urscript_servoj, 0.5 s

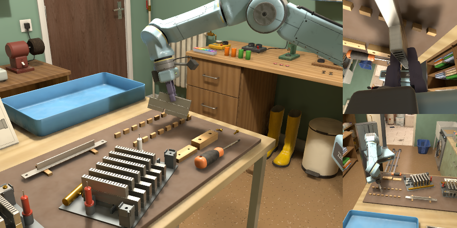R joints 21 62 1 50 -27 106 -45, 658 -194 107, -26 23 -94, -18 -96 -19, 11. Torso joints 581. Base. Camera 616 791 476, 4 -92 -40, -100 -5 1
servoj([0.3636, 1.0755, 0.0260, 0.8760, -0.4741, 1.8417, -0.7940])
rq_move(217)
set_torso([0.581])
set_base([0.000, 0.000, 0.0000])

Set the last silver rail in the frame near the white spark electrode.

servoj([0.3427, 0.8995, 0.2343, 1.1810, -0.4677, 1.3648, -1.2258])
rq_move(255)
set_base([0.000, 0.000, 0.0003])
